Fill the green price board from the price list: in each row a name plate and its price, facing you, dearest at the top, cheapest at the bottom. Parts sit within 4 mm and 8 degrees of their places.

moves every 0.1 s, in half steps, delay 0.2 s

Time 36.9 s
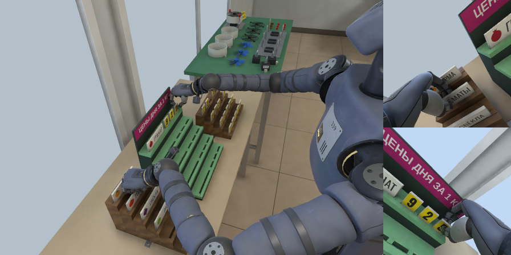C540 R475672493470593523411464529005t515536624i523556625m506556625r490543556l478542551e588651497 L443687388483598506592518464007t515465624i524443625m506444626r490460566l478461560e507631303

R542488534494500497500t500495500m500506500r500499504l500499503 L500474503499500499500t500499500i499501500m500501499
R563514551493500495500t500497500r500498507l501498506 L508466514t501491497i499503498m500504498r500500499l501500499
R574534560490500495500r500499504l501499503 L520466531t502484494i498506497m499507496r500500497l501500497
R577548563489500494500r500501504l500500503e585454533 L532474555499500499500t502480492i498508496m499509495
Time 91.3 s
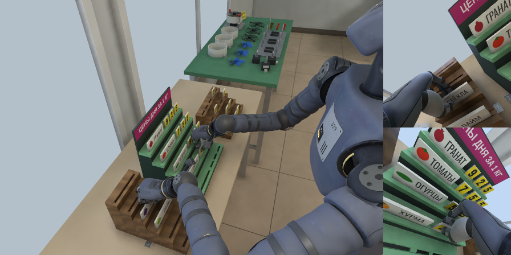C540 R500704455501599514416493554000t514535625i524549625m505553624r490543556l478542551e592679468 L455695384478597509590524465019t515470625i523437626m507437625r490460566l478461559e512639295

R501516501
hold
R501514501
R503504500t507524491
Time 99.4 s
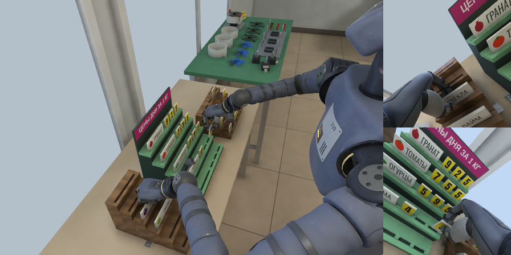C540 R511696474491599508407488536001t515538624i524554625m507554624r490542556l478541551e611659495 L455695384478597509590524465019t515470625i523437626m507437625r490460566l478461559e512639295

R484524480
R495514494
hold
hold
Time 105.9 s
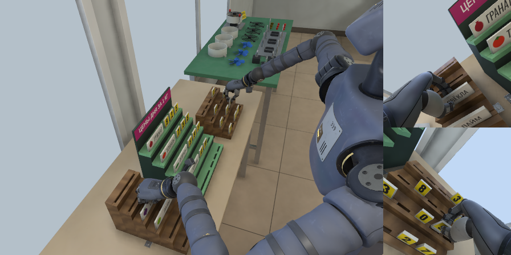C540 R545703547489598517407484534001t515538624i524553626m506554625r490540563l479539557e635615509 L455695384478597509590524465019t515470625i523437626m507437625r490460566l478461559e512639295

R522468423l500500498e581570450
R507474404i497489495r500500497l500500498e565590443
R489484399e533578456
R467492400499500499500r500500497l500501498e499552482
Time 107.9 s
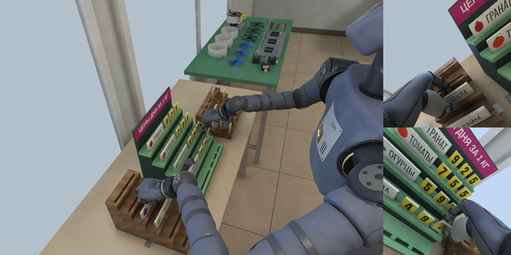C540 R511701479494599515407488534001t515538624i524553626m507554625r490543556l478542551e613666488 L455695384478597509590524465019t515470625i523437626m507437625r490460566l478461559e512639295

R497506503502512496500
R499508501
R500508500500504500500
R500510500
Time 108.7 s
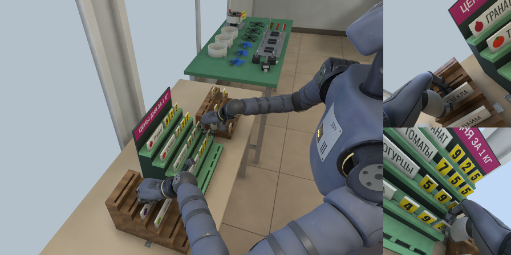C540 R510705479496599516409490540001t515538624i524553626m507554625r490543556l478542551e612669485 L455695384478597509590524465019t515470625i523437626m507437625r490460566l478461559e512639295

hold
hold
R501500499501496504500t502511497i499495498m499495498 L500500500499498499500t500494500i500506500m500505500
R503500500504494510500t500501500i500499500m500499500 L500500500499498496500
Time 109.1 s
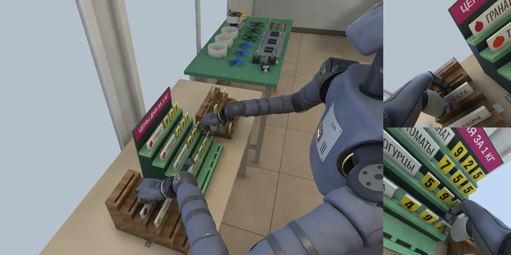C540 R510706479496599516409490540001t515538624i524553626m507554625r490543556l478542551e612669485 L455695384478597509590524465019t515470625i523437626m507437625r490460566l478461559e512639295

R503498500505492517500t500499500i500501500m500502500 L500498500497500494500t500494500i500506500
R504492499506488521500t500498500i500503500m500503500 L500498500496500493500t500495500i500506500m500505500
R504478502t500497499i500504499m500504499 L499500501498500491500t500495500i500506500m500505500
R504466504501498504500t500493500i500510500m500507500r500499502l500499501 L499498501498500491500t500495499i500506499m500505500
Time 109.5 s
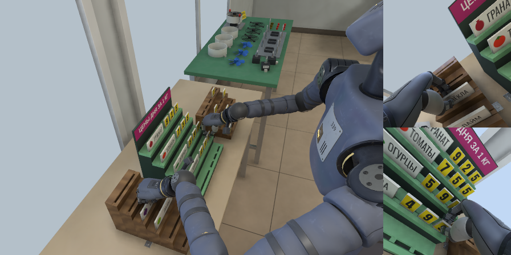C540 R511706479484597519408478533005t515535625i524555626m507556625r490543556l478542551e619668486 L455695384482598507592520465006t515464625i524443626m507442625r490460566l478461559e511638296

R519468523t500494500r500496504l501497503 L499486499t500499499i500502499
R536478545t500496500i500506500m500505501r500499505l500499504 L501470501499500499500t501491497i499505498m499503498r500500499
R554492565t500499500r500499503l501498504 L514454506t502483494i498508497m499505497r500500497l501499498e492476497
R563500578r500500506l500499506 L533450516t502477491i497511496m499508495e492476500
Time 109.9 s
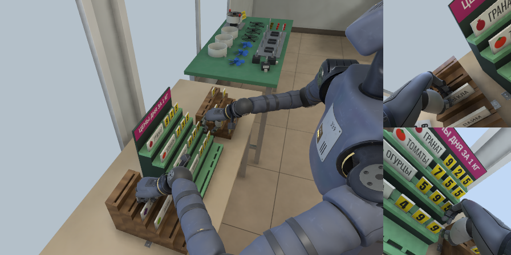C540 R515699484482596520408476532019t515529625i524564626m507563625r490540559l478540553e624662490 L455692384486599506592515465003t515464625i524446626m507446626r490460566l478461559e510636296

R567506582m499500500 L560464532499500499500r500500497l501499497e492490512
R565510582r500499505 L579484547r500500497
R562514582r500500502 L585504557l501500498
R562516582 L585516563499500499500t503480492r500500497l500500498
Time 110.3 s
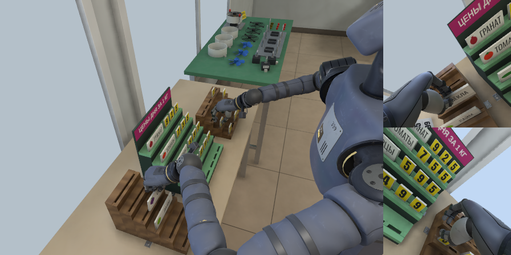C540 R529700502481596519408476532020t515529625i524564625m506564625r490540565l478539559e639646498 L467684391486599505592515465001t514462624i523446626m506445625r490460563l479460556e508634299

R562518582 L581524564e497528565
R562522582 L578530567500500497500r500499497l500500498e501528569
R559526579 L574536568500500497500e507534572
R554532573 L572544567r500499497l500499498e514536574
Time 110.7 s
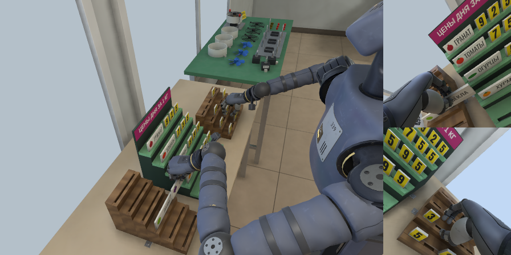C540 R542704520481596519408476532020t515529625i524564625m506564625r490540566l478539559e648635499 L484689405487599505593514465001t515462624i523446626m506445625r490460560l479460554e508640312

R537540553 L567548566499500499500
R520544531 L560554565
R507542513 L549562559r500499499l500499498
R501534501 L538564547500502497500
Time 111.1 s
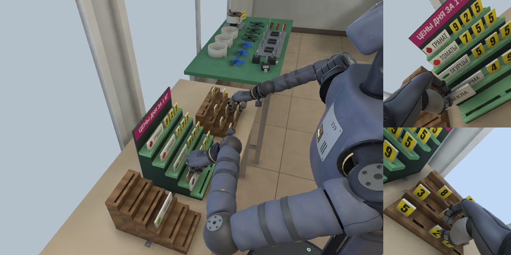C540 R550713532482596519408476532020t515529625i524564625m506564625r490540566l478539559e649633498 L499700419488599504593512465001t515462624i523446626m506445625r490459557l478459552e513649329

R500518497 L520554528e518522532
L507540510500500500500r500499499e511512515
L500520500e506506503
L501506499
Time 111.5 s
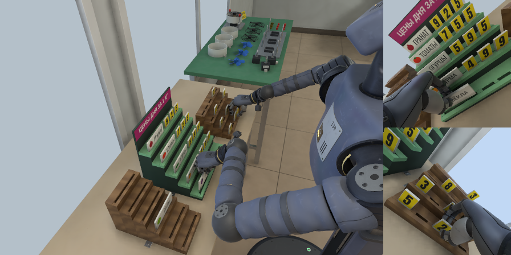C540 R551717532482596519408476532020t515529625i524564625m506564625r490540566l478539559e649636498 L504711426489599504593511464001t515462624i523446626m506445625r490458556l478458551e517654336

hold
hold
L497502500503496497500
L496504498504492496500
L499506499503492497500
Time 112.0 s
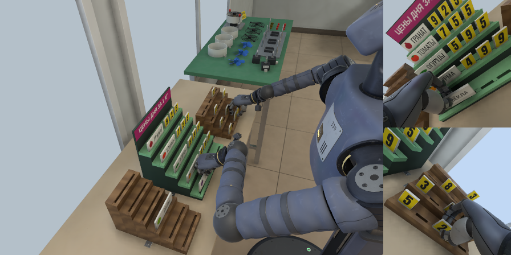C540 R551717532482596519408476532020t515529625i524564625m506564625r490540566l478539559e648636497 L505712426489599504593511465001t515462624i523446626m506445625r490457556l478458551e518655336

L500508500
L500510500
L500512500
L500514500
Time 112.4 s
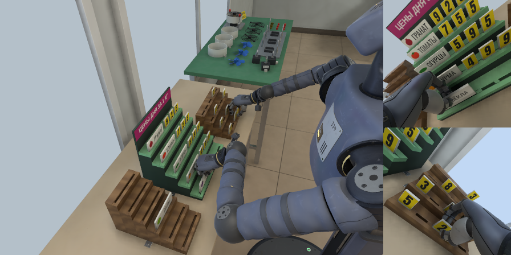C540 R551717532482596519408476532020t515529625i524564625m506564625r490540566l478539559e648636497 L504714426491599505595510469001t515462624i523446626m506445625r490457556l478458551e519656337

L500514500
L500510500
hold
hold
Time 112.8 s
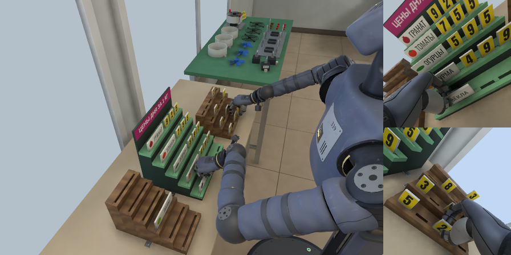C540 R550717532482596519408476532020t515529625i524564625m506564625r490540566l478539559e648636497 L504717427491599505594510469001t515462624i523446626m506445625r490457556l478458551e520657337

hold
R500500500499500499500t500506500i500495500m500495500 L501500499501502504500t501490497i499506498m500504498
R500500500499500496500 L501498499501504510500t499500500i500501500m500501500
R500500500499502493500t500506500i500495500m500495500 L503496497502506517500t500502500i500498500m500499500
R499500499496502493500t500506500i500495500m500495500 L503494497506506521500t500502500i500497500m500497500
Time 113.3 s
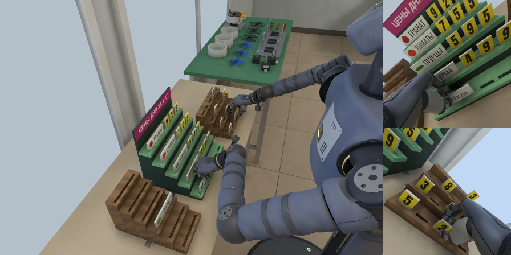C540 R551717532483597519408477532015t515532625i524562625m506561626r490540566l478539559e648635498 L504717427489599506594513468002t515462624i524446626m507445625r490457556l478458551e520658336

R499498499496500493500t500505500i500495500m500495500 L504486499505504514500t500503500i500496500m500496500e494496497
R499496501498500491500t500505500i500495500m500495500 L504474499t500507500i499490500m500492500r500501502l500501501
R499486501t500501500i500494500m500499500 L510464496t501515499i500484499m500485500r500503503l501502505
R499472499t501509497i499497499m500497498l501500500 L515458489t501521499i500480499m500478500r500502506l500501504
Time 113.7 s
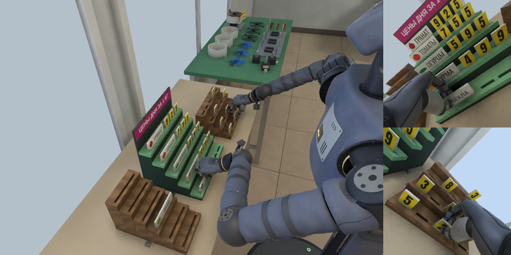C540 R551717532488598517407483533004t515537625i524556626m506556626r490540566l478539559e644631502 L505715426478597509591524465008t514465625i524443626m507442625r490457556l478458551e519657336

R493454490t502517493i498494497m500493496r500500497l501501498 L507454478t501521499i500478499m500478500r500501504l501502504
R485444478t503524490i497492495m499490494 L490452463t500515500i500485500r500500503l501501504e477476467
R471448454t502521491l501500497 L474452442r500500502l501501504e473468444
R458458430499500499500i498490496m499490495r500500497l501500498e496514498 L463456425r500500502l500499503e473466424
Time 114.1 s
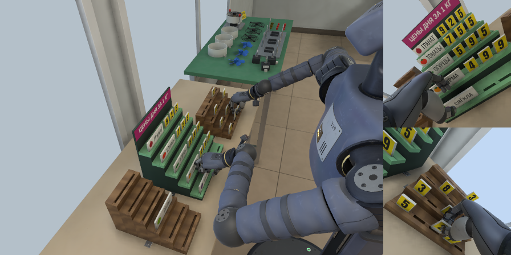C540 R549710531489598517407484534001t515539625i524555626m506555625r490540564l479539558e645625503 L506705423478597509591524465053t515487624i523419625m507418625r490460561l478461555e516654331

R451470417t502520492i498489496l500500498e483524502 L461460416r500500502l500500502e480466413
R451482412499500499500r500500497l500500498 L462460415r500500502e485466410
R453488410 L461460416r500500502e492462409
R454494409r500500497l500501498 L461464416r500500502e498460409
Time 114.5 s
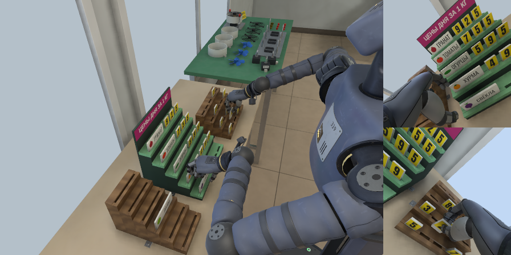C540 R540702515490598516407485534001t515539624i524555625m506555625r490540561l479540555e642629504 L499696407478597509591524465063t515492624i523415625m507414625r490460564l479461559e511646312

R456500408499500499500 L462464415e505458408
R457504406r500501497l500501498 L462464415e512458410
R457504406 L465466421e518458416
R459508405 L469472428e521462426
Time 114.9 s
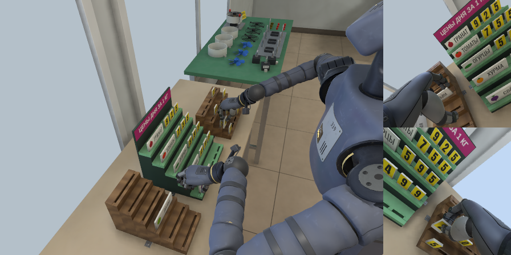C540 R531701495492598516407486534001t515539624i524555625m506555625r491540558l479540553e632642502 L490687388478597509591524465063t515492624i523415625m507414625r490460566l479461559e512637292

R459510405499500499500r499501499l500501499 L475480447
R460512406 L483488467
R463514406 L494496484
R467518408r500502499 L497500494
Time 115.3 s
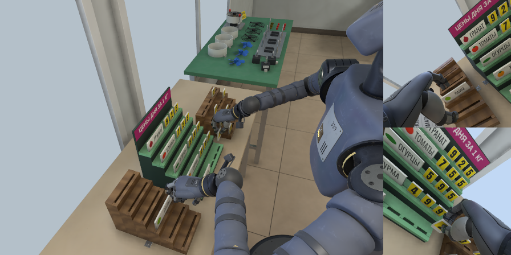C540 R522703474492599515407487534001t515539624i524555625m506555625r490541557l478541552e621662491 L484682374478597509591524465063t515492624i523415625m507414625r490460566l479461559e516631280

R471524415 L500500500
R478528425
R487530450499500499500
R495528477
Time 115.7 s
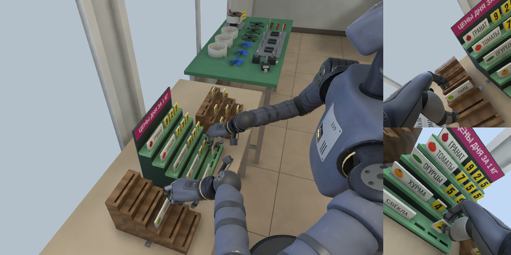C540 R515708455492599515407488534001t515539624i524555625m506555625r490543556l478542551e611675477 L483682373478597509591524465063t515492624i523415625m507414625r490460566l479461559e517631279

R500518494
R500506500
R500500500500500500500
hold
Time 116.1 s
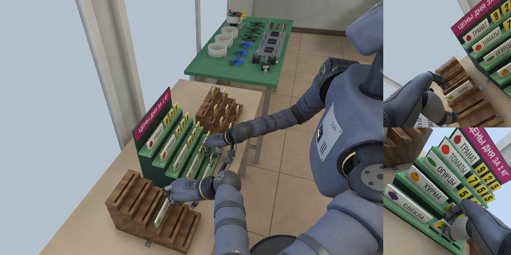C540 R513712450493599515407488535001t515539624i524555625m506555625r490543556l478542551e610677474 L483682373478597509591524465063t515492624i523415625m507414625r490460566l479461559e517631279

hold
R501502501500498500500
R503504503497496500500
R504508504497496500500
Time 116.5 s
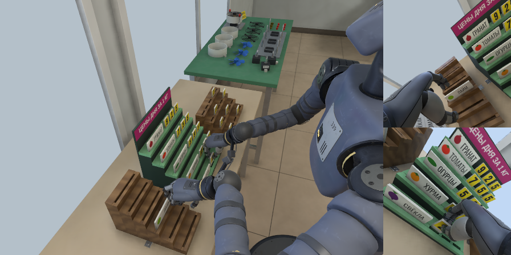C540 R513712450493599515407488534001t515539624i524555625m506555625r490543556l478542551e610677475 L483682373478597509591524465063t515492624i523415625m507414625r490460566l479461559e517631279

R503508503
R500510500
R499510499
R500514497
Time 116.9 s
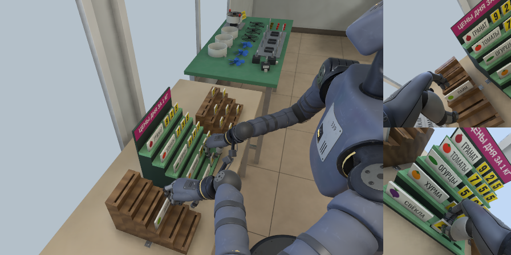C540 R514714451493599514406489532001t515539624i524555625m506555625r490543556l478542551e611676475 L483682373478597509591524465063t515492624i523415625m507414625r490460566l479461559e517631279

R501516499
R501512501
hold
hold
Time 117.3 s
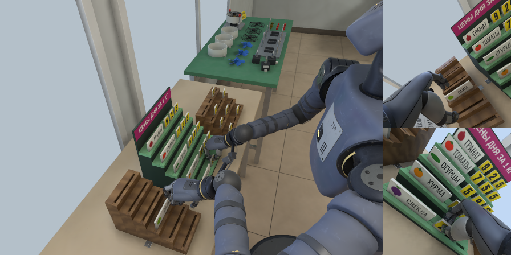C540 R514717451493599514406489532001t515539624i524555625m506555625r490543556l478542551e612677475 L483682373478597509591524465063t515492624i523415625m507414625r490460566l479461559e517631279

Rt501519493i498490496m500491496
R501500499503500503500t500509497i499495498m500496498
R501500499504500507500t500499500i500501500m499500500
R503496497508500514500t500499500i500502500m499502500
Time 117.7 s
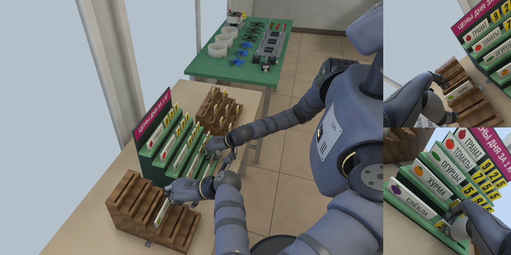C540 R514717451492599514406488532001t515539624i524555625m507555625r490543556l478542551e612677474 L483682373478597509591524465063t515492624i523415625m507414625r490460566l479461559e517631279

R503492497511502517500t500498500i500503500m500503500
R501478499507502513500t500497500i500504500m500504500e510498502
R503466506t500492500i500507500m500507500r500498502l500499501
R514466530t500493500i500505500m500505500r500499504l501497503
